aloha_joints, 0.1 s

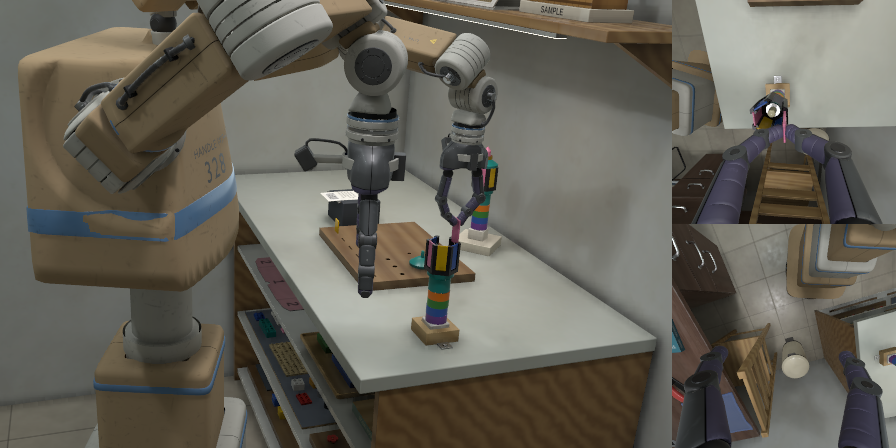R joints 135 40 -106 124 -83 35 81, 313 -266 353, 0 0 -100, 0 100 0, 126, tips 0 -74 146, 0 74 147. L joints 110 7 -128 53 -73 37 -26, 507 230 243, -2 0 -100, 94 34 -2, 0, tips 0 8 145, 0 -6 146. Torso joints 536. Base. Camera 269 -1119 701, 1 94 -34, 100 1 5
[1.918, 0.124, -2.232, 0.922, -1.280, 0.647, -0.448, 0.00, 0.000, 0.008, 0.145, 0.000, -0.006, 0.146, 2.355, 0.701, -1.846, 2.158, -1.451, 0.611, 1.413, 1.00, 0.000, -0.074, 0.146, 0.000, 0.074, 0.147, 0.536, 0.000, 0.000, 0.000]

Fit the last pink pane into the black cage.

[1.888, 0.129, -2.226, 0.924, -1.260, 0.622, -0.438, 0.00, 0.000, -0.003, 0.140, 0.000, 0.010, 0.139, 2.355, 0.701, -1.847, 2.158, -1.451, 0.611, 1.413, 1.00, 0.000, -0.074, 0.146, 0.000, 0.074, 0.147, 0.536, 0.000, 0.000, 0.000]
